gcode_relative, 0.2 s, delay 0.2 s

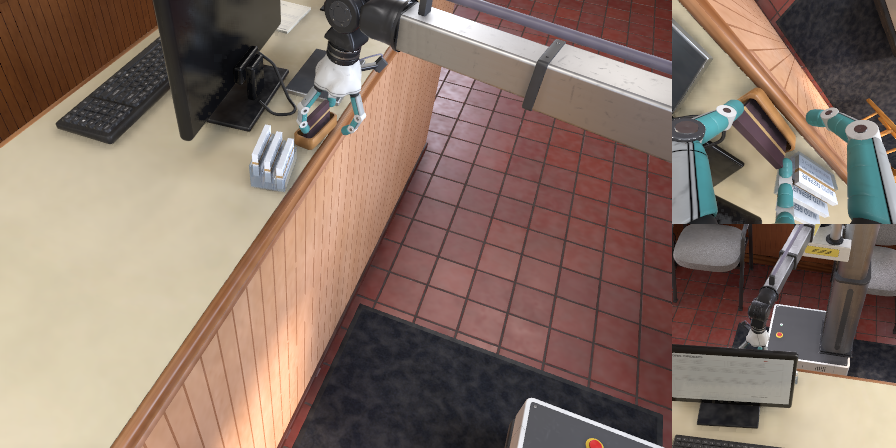R 225 861 53, 2 13 -99, -93 -35 -6, 84, tips 0 -59 146, 31 18 145, -46 30 146. Camera -623 530 733, 64 23 -73, 38 -92 5

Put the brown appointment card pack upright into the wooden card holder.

G91 G1 X-0.3 Y-0.1 Z-0.3 A0.0 B0.0 C0.0 S74.5
M100 (thumb) 0.0 -1.1 0.0
M100 (index) 1.4 0.9 0.5
M100 (middle) 0.2 1.0 0.3
